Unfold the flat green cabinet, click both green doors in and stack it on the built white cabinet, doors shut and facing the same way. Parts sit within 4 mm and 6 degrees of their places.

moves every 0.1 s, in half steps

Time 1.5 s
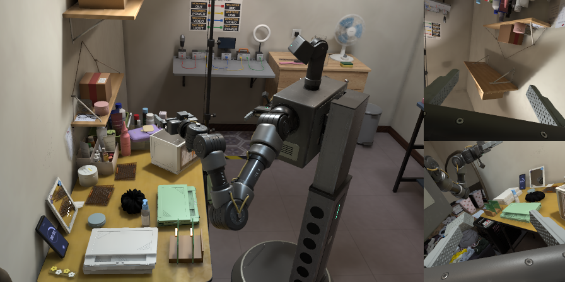C529 R567702662442507419421518559110e660729730 L471659580451507587413494451110e527704490

hold
R500496500 L500496500
R500490500e500490500 L500490500e500490500
R500478500e502478500 L500478500e500478500
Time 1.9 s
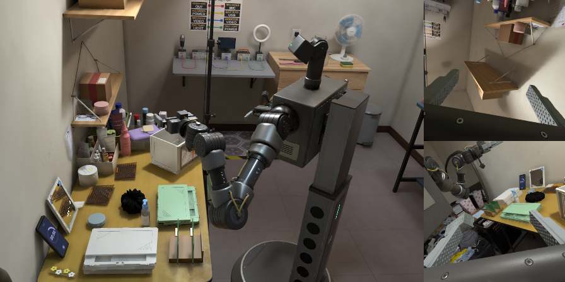C529 R567701662442507419421518559110e660728730 L471658580451507587413494451110e527703490

R502468500e502466498 L502466500e502466500
R502458500e500458500 L502458500e500458500
R500448500e496454504 L500448500e496450500
R500444500e493450505 L500446500e494446497
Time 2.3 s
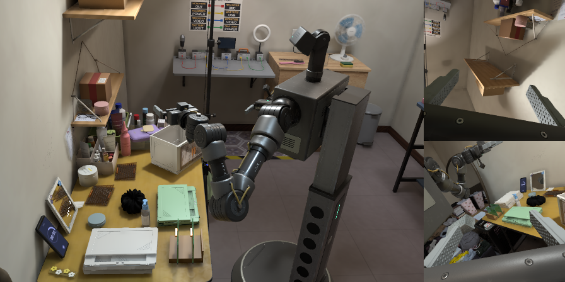C529 R567691662442507419421518559110e660720730 L471648580451507587413494451110e527694490

R500452500e498454502 L500452500e498452498
R500454500e500456502 L500454500e498454500
R500458500e500458500 L500456500e500458500
R500460500e500458498 L500458500e500460500
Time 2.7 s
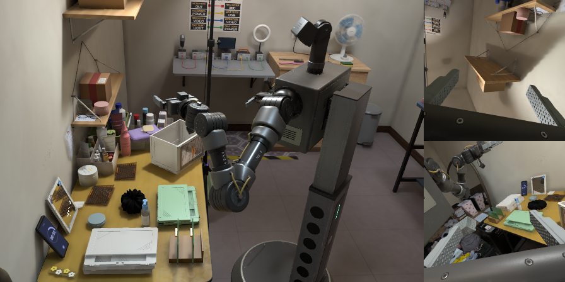C529 R567682662442507419421518559110e659711731 L471639580451507587413494451110e526685490

R500460500e500458498 L500460500e502460500
R500454500e500456500 L500454500e500456500
R500454500e500456500 L502456500e500456500
R500454500e500456500 L502454500e500456500
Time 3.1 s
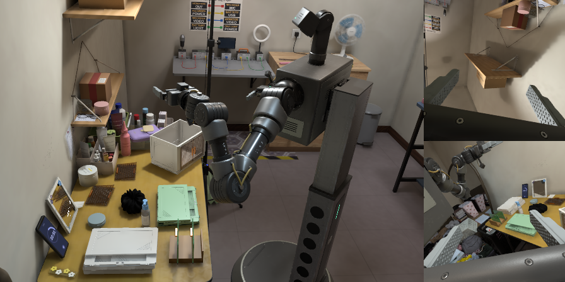C529 R567673662442507419421518559110e659702730 L471630580451507587413494451110e526676490

R500454500e500456500 L500454500e500456500
R500458500e502456498 L500456500e500456500
R500458500e502456498 L500458500e502458500
R502456500e502456500 L500456500e500456500
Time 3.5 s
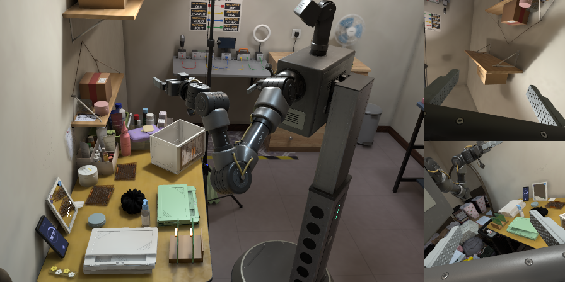C529 R567664662442507419421518559110e659693730 L471621580451507587413494451110e526667490

R502454500e500456500 L500456500e500456500
R500456500e500456500 L500456500e500456500
R500456500e500456500 L500456500e500456500
R500458500e502456500 L500456500e500458500
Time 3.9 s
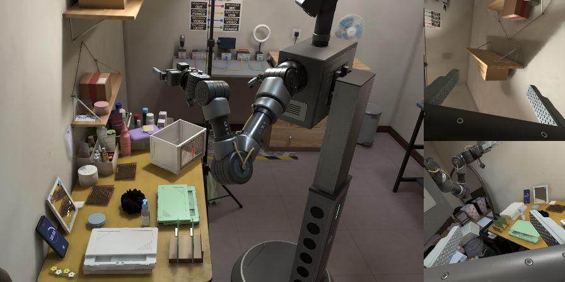C529 R567656662442507419421518558110e659684730 L471613580451507587413494451110e526658490

R500458500e502456498 L500458500e502458500
R500464500e505458494 L502464500e506464503
R500472500e507466493 L502472500e508472503
R500484500e504480496 L500484500e504484502
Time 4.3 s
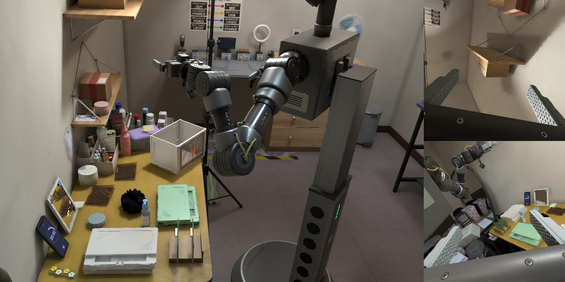C529 R567649662442507419421518559110e660676730 L471606580451507587413494451110e527651491

hold
R500498500
hold
hold
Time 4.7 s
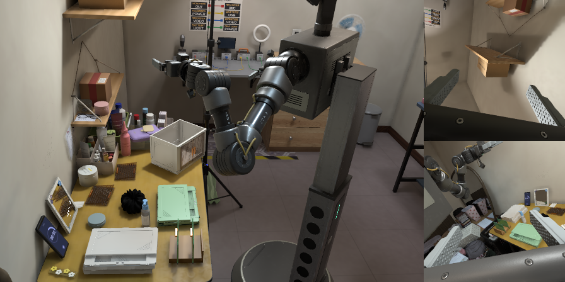C529 R567648662442507419421518559110e660675729 L471605580451507587413494451110e527650491

hold
hold
B500500504
B500500511
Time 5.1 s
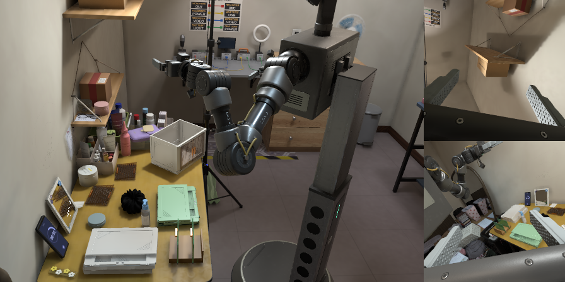C529 R567648662442507419421518558110e660675730 L471605579450507586413494451110e528650490

B500500520
L500500498 B500500529
B500500538
L502500496 B500500546
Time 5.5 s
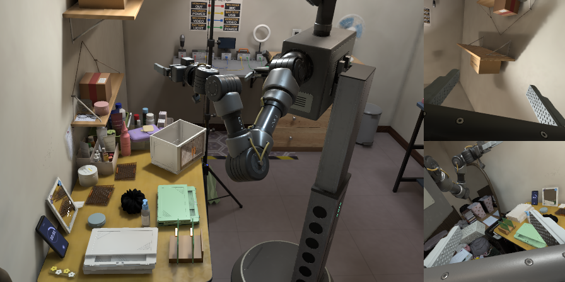C529 R562648656450507414416518551110e650675732 L474605565443507582418494443110e537650483

B500500553
R500500498 B500500559
B500500566
L500498498 B500500571
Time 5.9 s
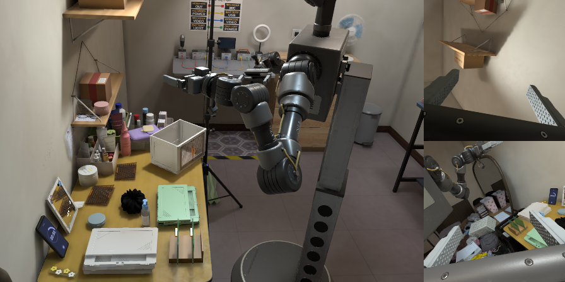C529 R554648645466507406408518535110e628675735 L484605539429507570430494429110e559650471

B500500576
B500500580
R500500500 L502500498 B500500583
B500500585
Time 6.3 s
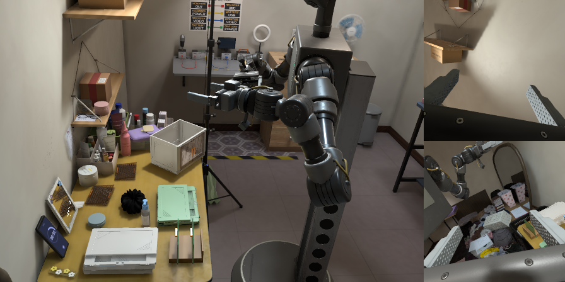C529 R546648628489507401402518512110e598675733 L503605509415507552448494415110e591650460

B500500585
R500498500 B500500586
B500500586
B500500583
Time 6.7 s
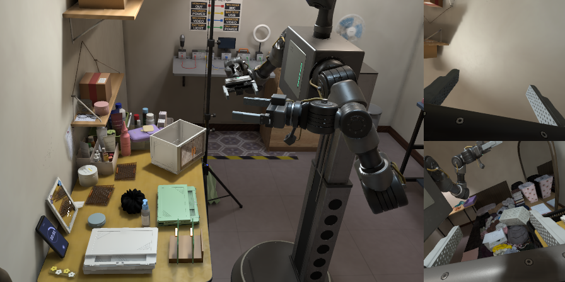C529 R543648608513507401402518488110e567675723 L530605482405507529470494405110e627650457

B500500581
B500500578
B500500573
B500500568
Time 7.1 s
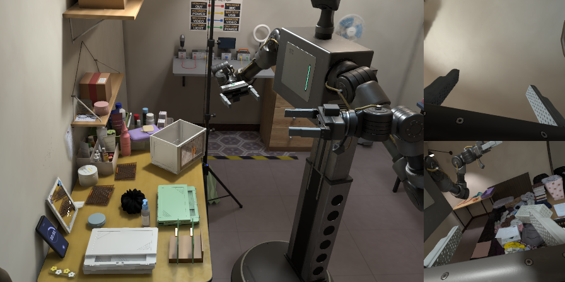C529 R544648591535507407407518467110e542675707 L559605465401507507492494401110e661650462

L498500502 B500500561
R500500502 B500500555
B500500548
B500500540
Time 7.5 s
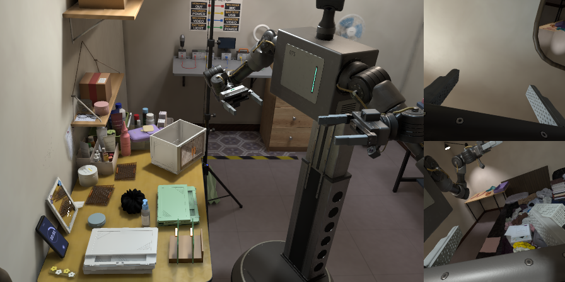C529 R547648579549507413414518453110e526675693 L581605457401507492508494400110e683650470

L498498502 B500500532
B500500522
B500500514
R498500502 L496500502 B501500506
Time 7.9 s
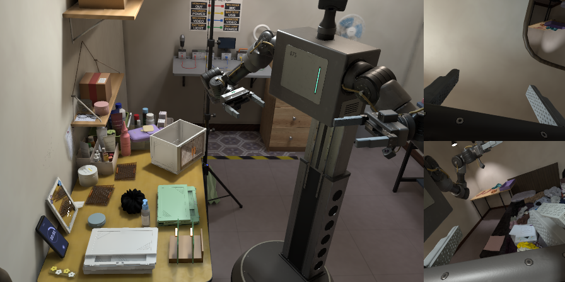C529 R549648574554507416417518448110e520675686 L590605455401507486513494401110e693650474

B510500501
B524500499
B540500499
R487504493 B551500499
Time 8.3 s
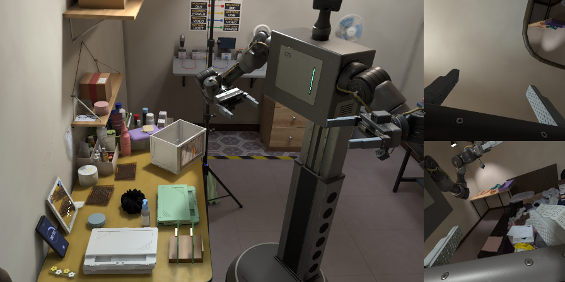C529 R540648569554507416416517448110e512675681 L581605450401506486514494401110e685650470

B557500499
B558500499
B552500500
B541500500
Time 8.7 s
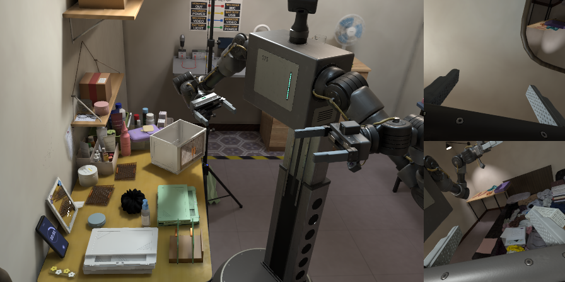C529 R518649556554507416417518448110e492675669 L559606436401507486513494401110e665650457

B526500500
hold
hold
hold
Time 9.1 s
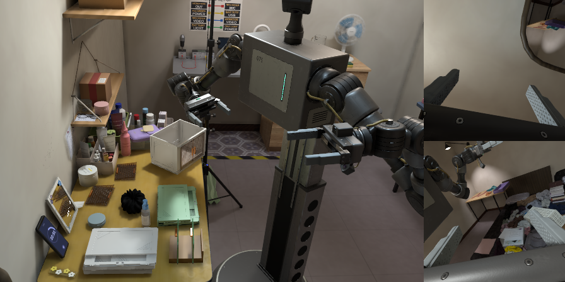C529 R515648555554507416417518448110e487675666 L556605435401507486513494401110e660650454

hold
hold
hold
hold
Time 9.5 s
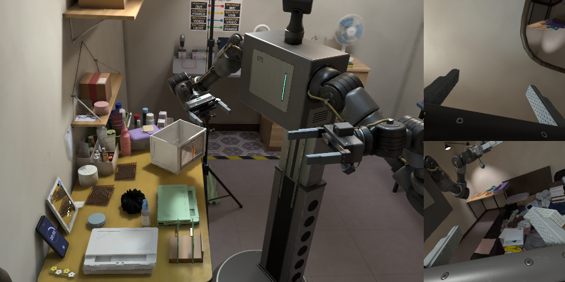C529 R515648554554507416416518448110e487675666 L556605435401507486513494401110e660650454

hold
hold
hold
R496512502503510488500 L487514507516502497500
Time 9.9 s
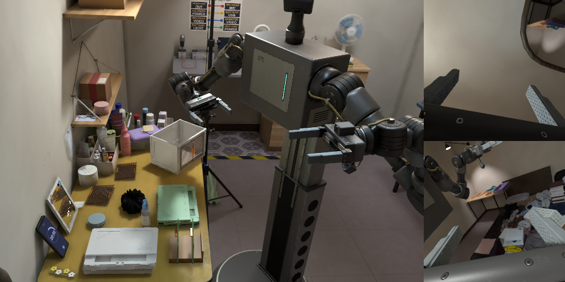C529 R516648555553507416416518448110e487675666 L557605435401507486513494401110e660650454

R490524503504520474493 L473530514533502495500
R489530507505524468500 L468536519541502496500
R491530509505526468500 L472534523541502496500
R493532507505526468500 L474534522541502496500
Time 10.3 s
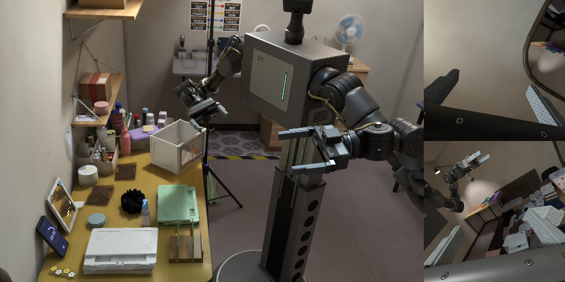C529 R514654556541501409415536462103e500679673 L551612438401513490512518402110e659649453

R491532505505526466492 L472536520541504494500
R489532505505526466500 L470536517541504494500
R487532505505526468500 L470536519539504494500
R489532507505524468500 L470534521539502496500
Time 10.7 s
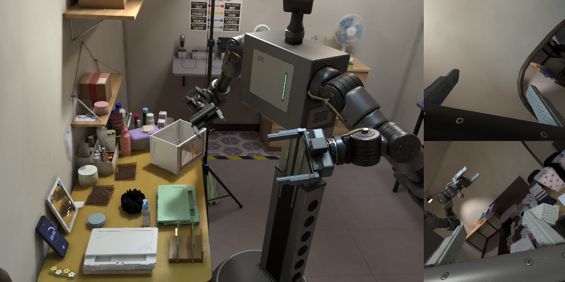C529 R511661557522497402421558480095e516683679 L544620443402519498511547413110e658647451

R491534509505526468492 L472536521541502494500
R491534509505526468500 L472534521541502494500
R489534509505526468500 L472534520541502494500
R489534507505524468500 L470532519541504496500
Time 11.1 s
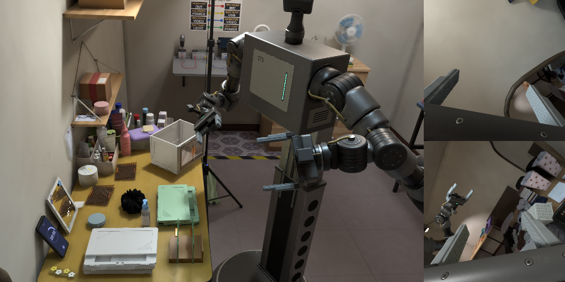C529 R509668559503497400434575495087e532684683 L538627447403523506512570430110e656646449

R489534507505524466493 L470534519541504496500
R489534509507526467500 L470534521539502496500
R491534509507526469500 L472532521539502496500
R491534509505526468500 L472532521541502494500
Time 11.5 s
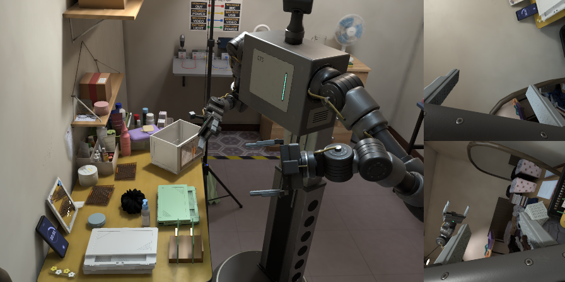C529 R507675561486502401454588509080e547684683 L532633451404523514513586452110e653648448

R491536509505524468492 L472532520541504494500
R489538511505526468500 L470534521541504494500
R489538511507526469500 L470532521541502496500
R491536511505526468500 L472532521539502496500
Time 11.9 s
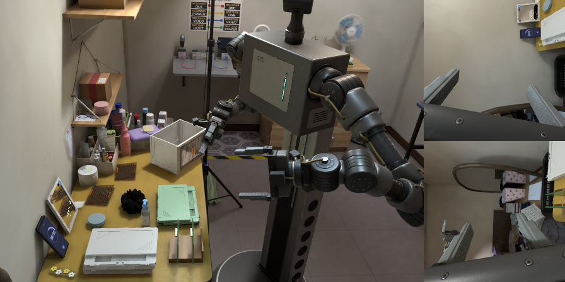C529 R505682563470511405477596519072e561683680 L526640456405521522516596478110e648651447

R493536511505524468493 L472532521539502496500
R493536511505524468500 L472532521539502494500
R491538511507524467500 L470536523539500494500
R491538511507526467500 L469538527539498494500
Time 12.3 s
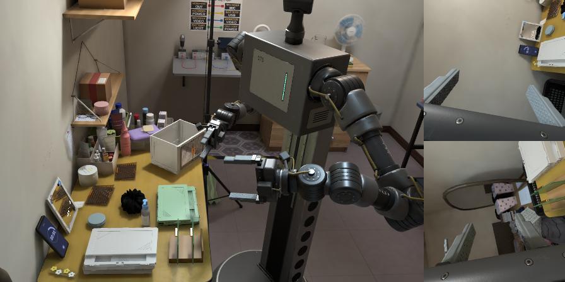C529 R504690565458523412503597524065e572682676 L520647460406518529520598505110e643658449

R493538511505526468492 L469540529537494491500
R495538512505526468500 L469542533535492491500
R495538514507524469500 L469544535533490491493
R495538514507524469500 L468550541533488489500
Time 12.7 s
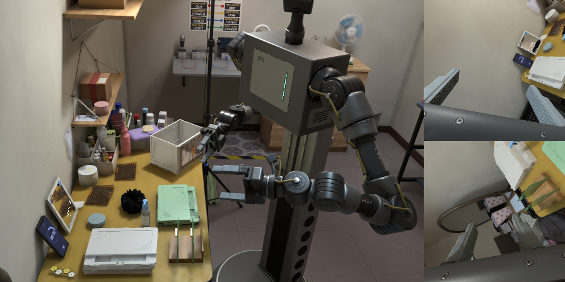C529 R502698567450537421529592525057e581682669 L514656467405517528525592530104e637668454

R493538513505526468493 L468552543531486487487
R495538512505526466500 L468554547532482485500
R495538512505524468500 L468556547530480485495
R495538514507524469500 L467560551528478482500
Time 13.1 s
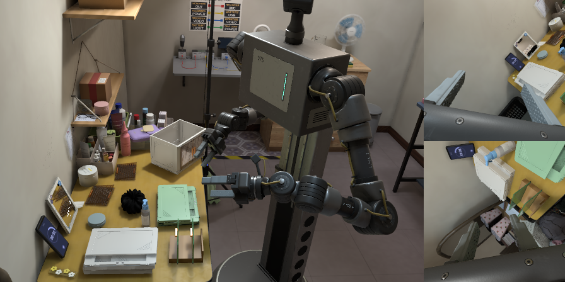C529 R501706570447551432553582521050e587682661 L507667476404521520529580553092e630678463

R497538514507526469500 L467564553526478482494
R497542512505524470500 L467564555526476480500
R495550510505522472490 L467566557526476480494
R493560505504518476500 L467566557526476480500
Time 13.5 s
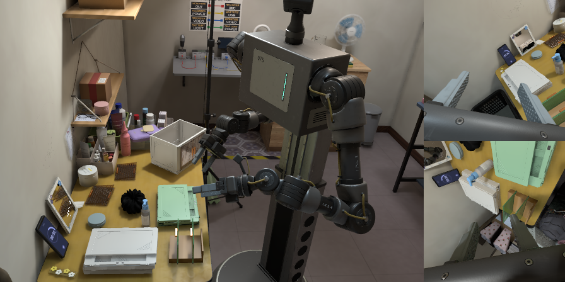C529 R501715572449564442571569513049e591683651 L500681487405531509528565571080e622689478

R492570503504514480500 L466568559526476480494
R490582499503510486500 L468568559526474478500
R488592495503508490500 L468566559526474478495
R489602491e480516480 L468566559526476480500
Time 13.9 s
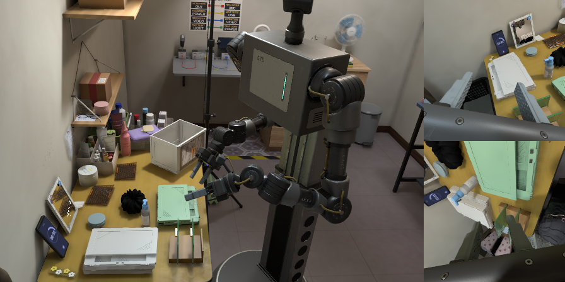C529 R498732571451569447578562509040e588685647 L493694499410544500522546586069e614698501

R487608487 L468568559526476480494
R487612487 L468566559526474480500
R487604489 L470566560524474480494
R491570493 L470568562524474478500e459490595
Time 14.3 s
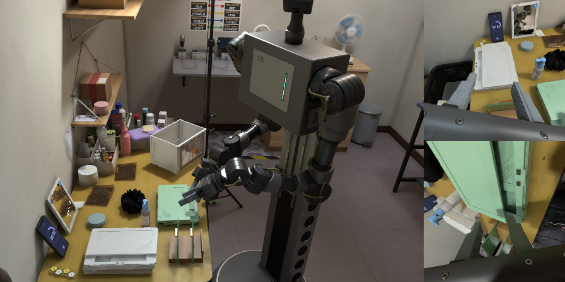C529 R496754569451569447578562509040e581690643 L487708512418556494512527596057e606699529

L470568560526474478495e457492548
L471566556526474480500e455496506
R502498498 L473562554524476482500e453498482
L483538533513486487500e469502461
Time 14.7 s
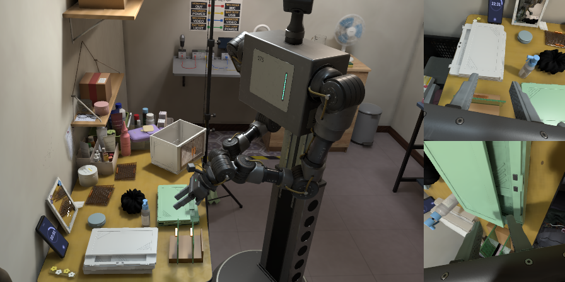C529 R496755568451570447578562509040e580690643 L481721524427568492498509600052e597698533

L493516511507494495500e485504450
L498506504502496498494e494504455
L490526523511490493500e477496492
L480546542517484486500e460492520
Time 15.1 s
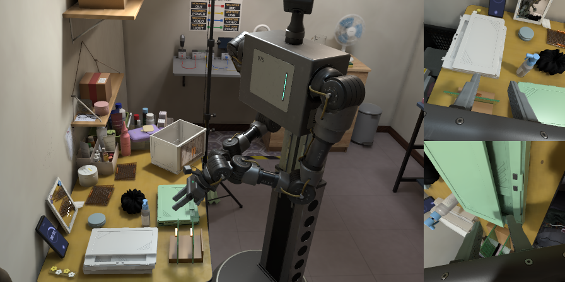C529 R496755568451570447578562509040e580690643 L479725527430571492493504600046e594698526

L482538539515486487500e466492521
L492516519507494495500
hold
L502498496
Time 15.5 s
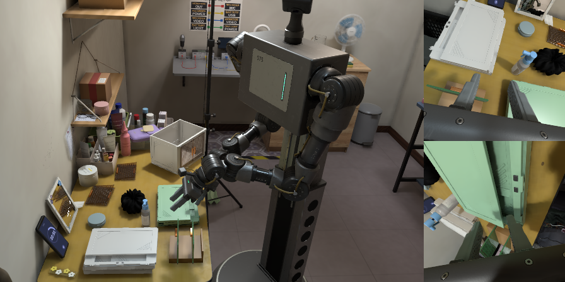C529 R496755568451570447578562509040e580690643 L478728530433574492488500599046e589697529

hold
hold
hold
R498500502 L498500502
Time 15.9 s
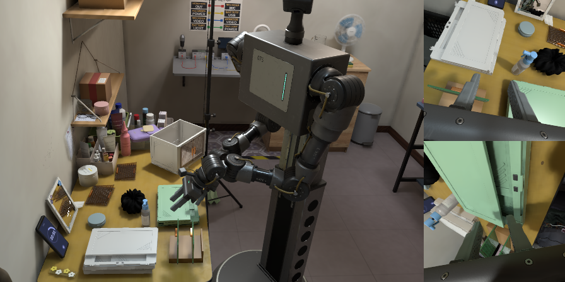C529 R496755568451570447578562509040e580690643 L477728530433574493489500599046e589697529

L498500500
hold
hold
hold
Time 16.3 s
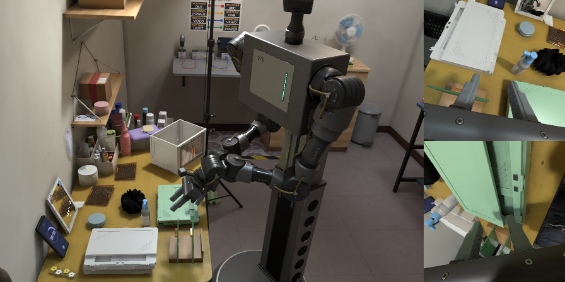C529 R496755568451570447578562509040e580690643 L477728530433574493489500599046e589697529

R491512491
R484524482
R478530478
R480528480
